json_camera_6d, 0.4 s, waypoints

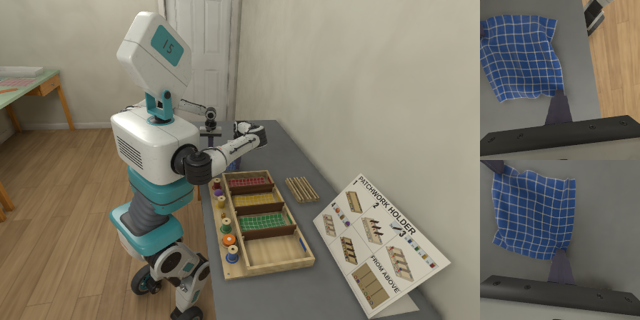R -15 38 1439, -7 84 54, 99 0 14, 0. L -187 -53 1560, -7 85 53, -99 0 -14, 0. Base. Camera 803, 7 -84 -53
{"right": {"position": [-0.015, 0.038, 1.439], "rotation": [-0.119, -0.541, 0.832, 0.990, -0.001, 0.140], "gripper": 0.000}, "left": {"position": [-0.187, -0.053, 1.560], "rotation": [0.117, 0.534, -0.838, -0.991, 0.005, -0.136], "gripper": 0.000}, "base": [0.000, 0.000, 0.000]}

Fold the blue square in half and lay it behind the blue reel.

{"right": {"position": [-0.015, 0.040, 1.440], "rotation": [-0.119, -0.541, 0.833, 0.990, -0.002, 0.139], "gripper": 0.000}, "left": {"position": [-0.193, -0.054, 1.566], "rotation": [0.119, 0.538, -0.835, -0.991, 0.007, -0.137], "gripper": 0.000}, "base": [0.000, 0.000, 0.001]}
